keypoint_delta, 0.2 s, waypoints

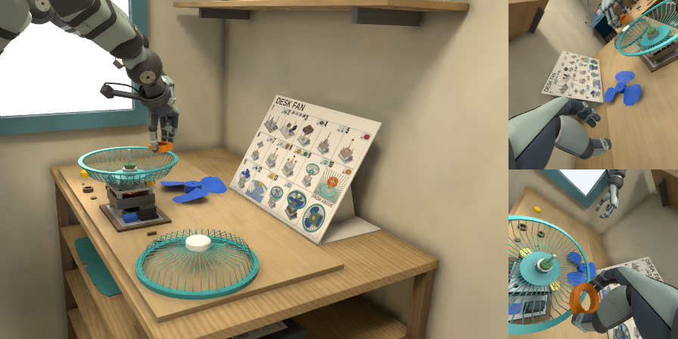R -197 270 1038, 0 100 -1, 24 1 97, 45, tips 13 10 105, 20 69 105, 5 67 105, -8 36 47. L -269 257 1422, 0 100 0, -87 0 49, 29, tips 12 -18 105, 20 -60 105, 5 -60 106, -8 -34 56. Base. Camera 469, 1 30 96, 100 -4 0

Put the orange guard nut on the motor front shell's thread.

R458482526507499514489499488t501514498i499492499m500492498r500500500 L500500500503500498496500502t500500500i500500500m500500500r500500499 B500500500
